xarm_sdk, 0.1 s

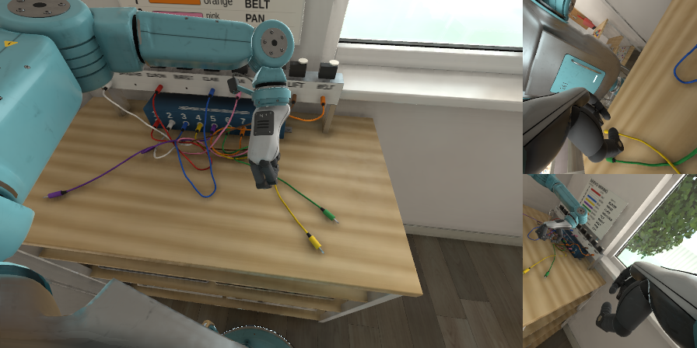R 433 -303 255, 16 23 -96, 76 59 27, 10, tips 17 29 106, 18 65 107, 6 44 74. L 438 108 94, 4 -27 -96, 99 15 0, 10, tips 17 -30 107, 18 -65 107, 6 -44 74. Base. Camera 183 29 447, 56 23 -79, 38 -92 0
right.set_servo_cartesian([432.7, -302.7, 255.4, 164.4, -4.6, 129.4])
right.set_gripper_position(92)
right.move_thumb(17.2, 28.9, 106.0)
right.move_index(18.0, 64.8, 107.4)
right.move_middle(6.2, 43.7, 73.7)
left.set_servo_cartesian([437.9, 107.9, 93.8, -179.8, 15.7, 98.4])
left.set_gripper_position(87)
left.move_thumb(17.4, -29.5, 106.6)
left.move_index(17.5, -65.0, 107.4)
left.move_middle(6.4, -43.7, 74.0)
base.move(0.0, 0.0, 0.0)

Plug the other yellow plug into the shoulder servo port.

right.set_servo_cartesian([432.6, -302.8, 255.0, 164.3, -4.6, 129.4])
right.set_gripper_position(96)
right.move_index(18.0, 64.8, 107.3)
right.move_middle(6.2, 43.9, 73.3)
left.set_servo_cartesian([419.3, 68.3, 83.8, -179.8, 15.7, 81.9])
left.set_gripper_position(89)
left.move_thumb(17.7, -29.4, 106.8)
left.move_index(17.4, -64.8, 107.3)
left.move_middle(6.4, -43.8, 74.2)
